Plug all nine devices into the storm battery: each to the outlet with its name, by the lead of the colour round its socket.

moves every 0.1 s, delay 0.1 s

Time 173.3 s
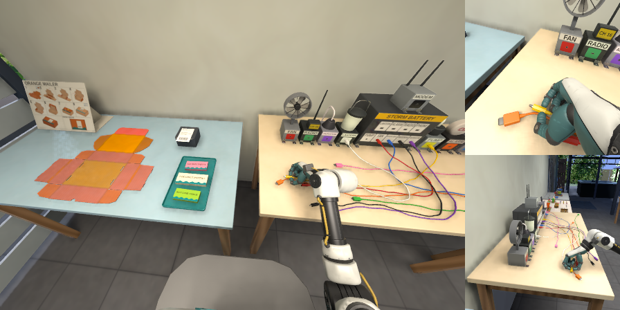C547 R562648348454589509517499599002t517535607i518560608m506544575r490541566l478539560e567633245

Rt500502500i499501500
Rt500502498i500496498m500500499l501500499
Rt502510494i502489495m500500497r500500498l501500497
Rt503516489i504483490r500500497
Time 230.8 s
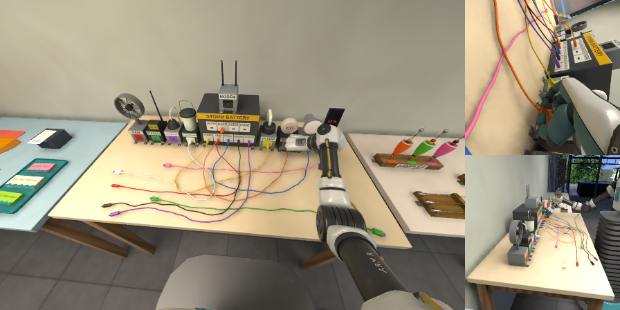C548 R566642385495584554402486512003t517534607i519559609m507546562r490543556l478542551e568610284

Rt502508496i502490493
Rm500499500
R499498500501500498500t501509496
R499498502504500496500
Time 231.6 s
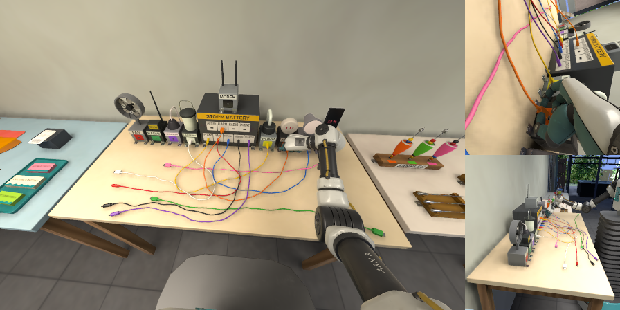C548 R566642387498582557401490512003t518534606i521558608m507545562r490544555l478542550e567611285

R499497502503500499500
R499495500508500499500
R499494499511500499500
R500493499512500499500t501511495i500488493m500500501r500499501l500500501
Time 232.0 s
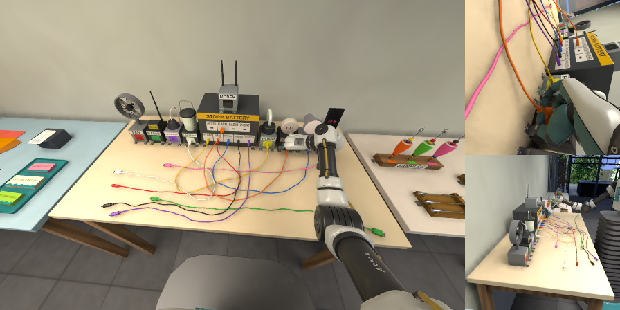C548 R566642388499580560401490511003t518534607i521558608m507545562r490544555l478542550e567611284

R499493500510500499500t502509496i500490494
R499495501t502510495
R500497501t501513494i503488493l501500500
Rt500515492i502486491
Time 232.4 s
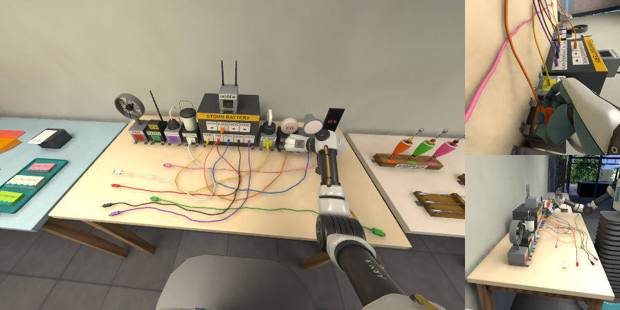C548 R566640389500572570401490510003t520533607i519558608m507545563r490543556l478542551e568615280

Rt500517491i501484489
Rt501512494i498488492m500501499r500501499
hold
Rt502515492i502486491
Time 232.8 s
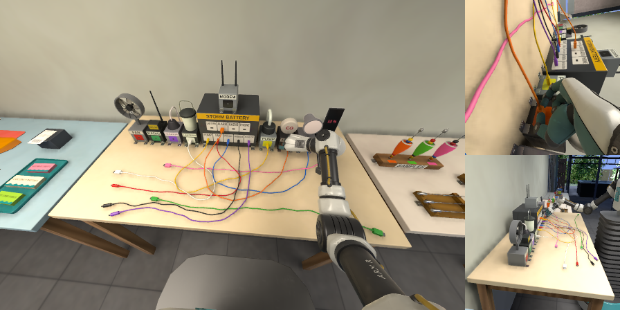C548 R566640389499572570401489510003t518534607i519558608m507545562r490543556l478542551e568615280

Rt502517491i503485490m500500501
Rt502518490i504483489
Rt502519489i504482488
R500498501i504482488
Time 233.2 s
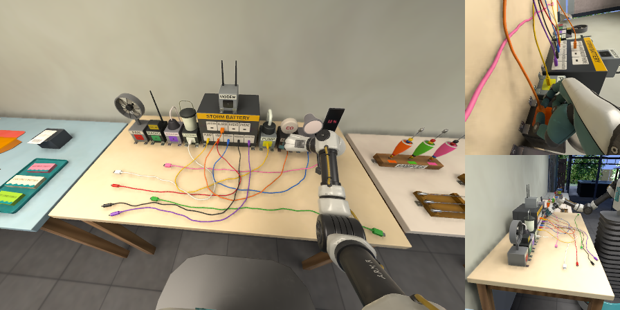C548 R566640389499572570401489510003t519533607i519558608m506546563r490544555l478542550e568615280

R500498503
R500497504
hold
hold
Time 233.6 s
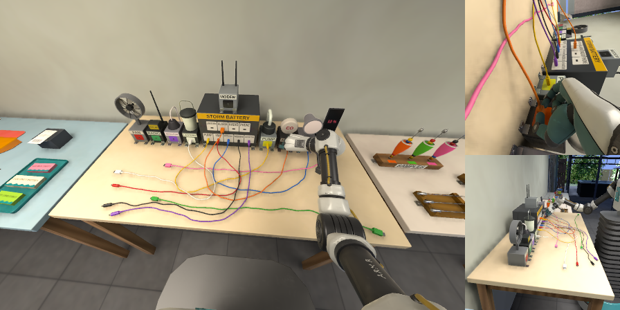C547 R566640389499572570401490510003t520533607i518558608m506546563r490544555l478542550e568614281

hold
R501499504
R502499506
Rt500518490i504483489
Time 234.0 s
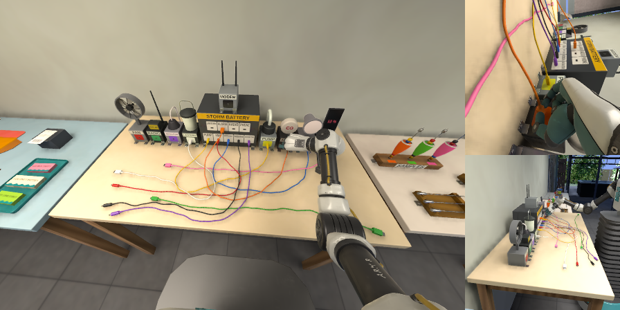C547 R566640389499572570401490510003t520533606i518558608m506546563r490544555l478542550e568614281

hold
hold
hold
hold
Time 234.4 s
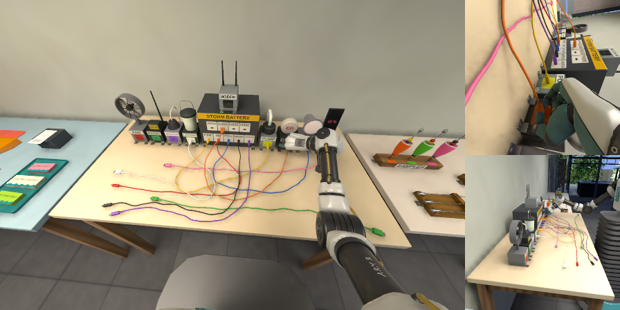C547 R566639390499572570401489510003t521533606i518558608m506546563r490544555l478542550e568613282

R500500501
R499500501t499514493i503486492
Rt500505498i501495498
Rt500499500i500501500
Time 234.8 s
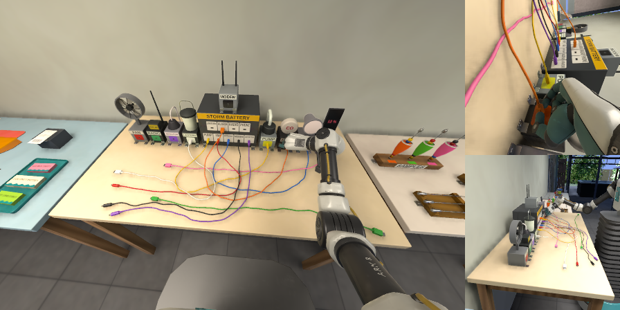C547 R566639390499572570401490510003t520533606i518558608m506546563r490544555l478542550e568613282

Rt500496501i499503500
Rt500495501i499504500
hold
Rt499500499i499503500m500499502r500499502l500499501
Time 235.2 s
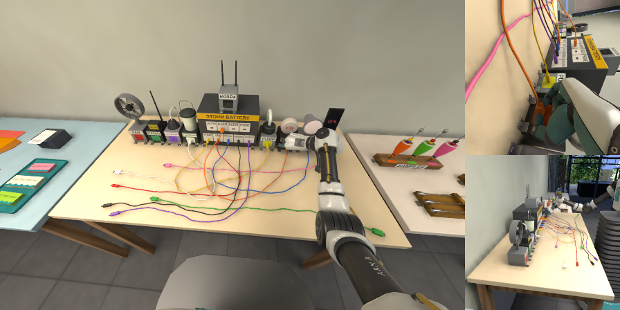C548 R566640391500572570401490510009t521529607i518562608m506546563r490544555l478542550e567613282

Ri500502500m500499503
hold
Rt499500500m500499505r500498504l501498503
R499498498t498500500m500500506r500499504l501499505
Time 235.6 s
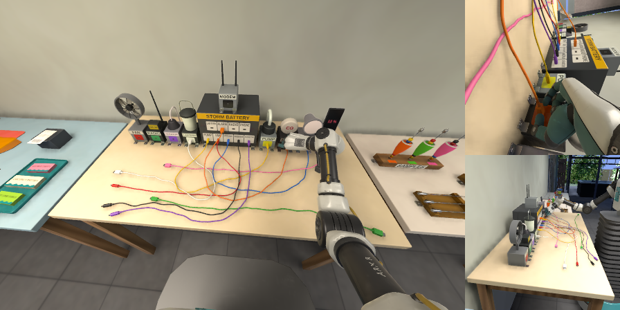C548 R566640390500572570401490510009t520530606i518564608m506544566r490543557l478541552e567613282

R499496497m500500506r500499504
R499493495m500500504l500500502
R498488491m500499503r500500502l500500502
R498485489r500500502
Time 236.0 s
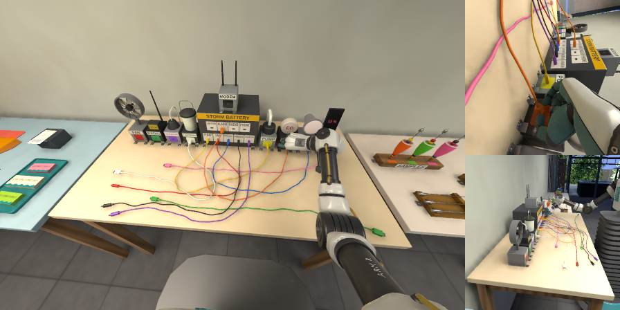C548 R566639389500572570401490510009t518530606i518564608m506544573r490541562l478540556e567614281

R498489491l500500502
R499494496r500500502l500500502
hold
hold
R498504497496501500500t500501500i500499500r500499501
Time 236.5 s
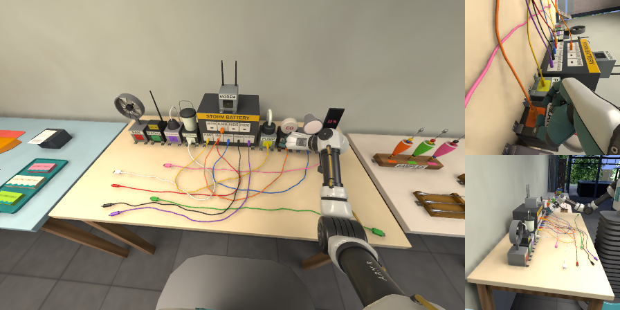C548 R566636387500572570401490510008t518530606i518564608m506543574r490541565l478539559e568615279

R496510494493502500500t500504499i500496499m500500499r500499500l501500499
R495513493493502500500t500501500i500499500m500501500r500499501l501500500
R496510494495502500500t500503499i501497499m500500499r500500499l501500499
R497505496t500499500i500499500m500500501r500500501l500500501
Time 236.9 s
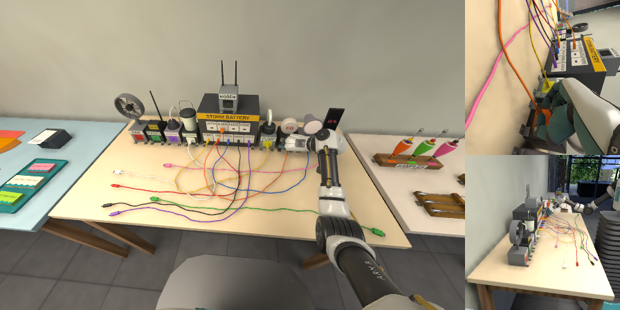C548 R565639385501576565401490513005t518532606i518562607m507543573r490540565l479540559e567616279

Rt500502499i500496499m500500499r500500499l500500499
R499499498t500499501i500501501m500500501r500500501l500500501
Rt500501500i500498500m500501500r499500500
Rt499503501i500496501m500500501r500500501
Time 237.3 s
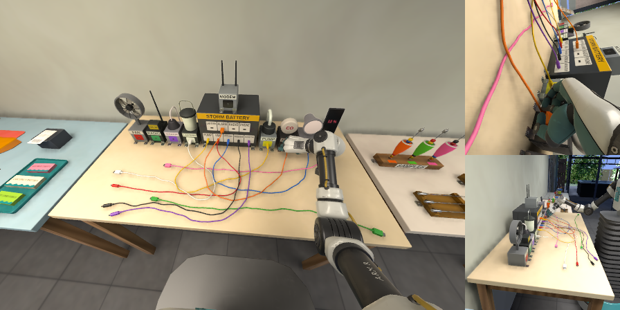C548 R565641384501578563401490514004t518533606i518561607m507543573r490540565l479539559e566616279

Rt499504500
Ri501495500
Rt501503500i501495499
Rt501502500i501495499
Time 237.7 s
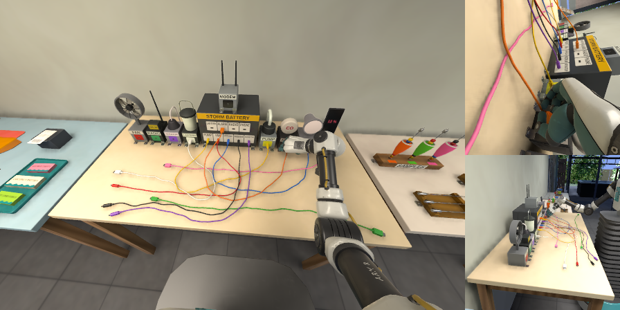C548 R565641384501578563401490514000t517537606i519555608m507543574r490540566l479539559e566617278

Rt501498500i500499500
Rt500502498i500496498m500500499r500500499l500500499
Rt501506497i501494497m500500497r500500497l500500497
Rt501508497i502493496
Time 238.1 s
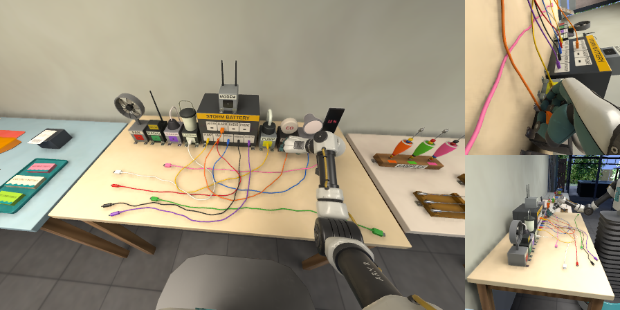C548 R565641384501578563401490514000t518536606i519553608m507543573r490540566l479539559e566617278

Rm500500497r500500497
Ri501492495m500500497r500500497l501501498
Rt500507496m500500497l501501498
Rm500500497r500500497l501501498
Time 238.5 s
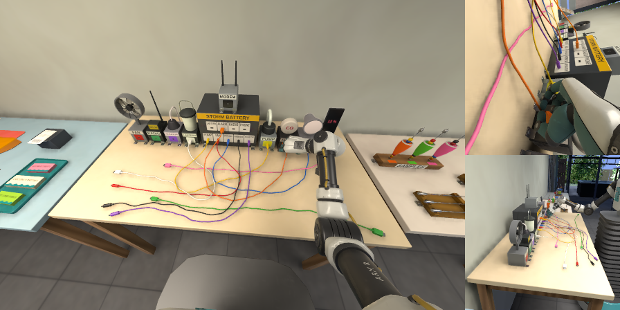C548 R565641384501578563401490514000t518537607i520553608m507543569r491540562l479540556e566617278

Rm500500497r500500497l500500498
hold
R499497500499499498500m500500497r499501497l500500498
R500496501496497494500
R500496502494495491500
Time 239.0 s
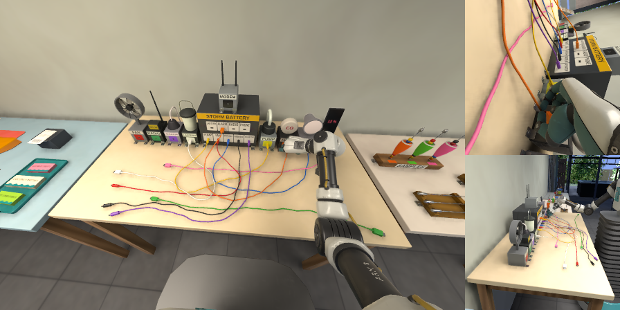C548 R565641384502578563401491514000t517536606i520553608m507543565r490540558l479540553e566616279

R500495503493495489500t501508496m500501498r500501499l500501499
R500496504494496491500
R500497505
R499498505i501495498m500501500r500502499
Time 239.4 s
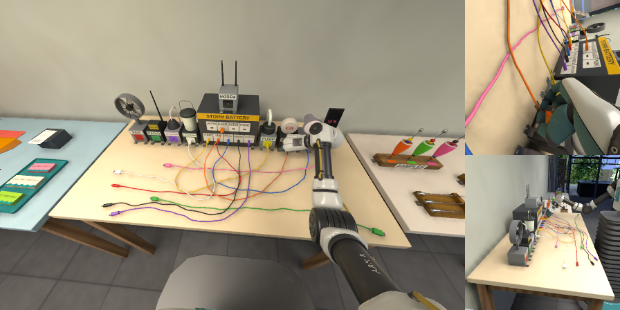C548 R565640385508582557400504508000t518538605i520550606m507544563r490541557l478541552e563612285

R499498504l500500499
R499497504i500495498
R500498505t500506497i499495497
hold
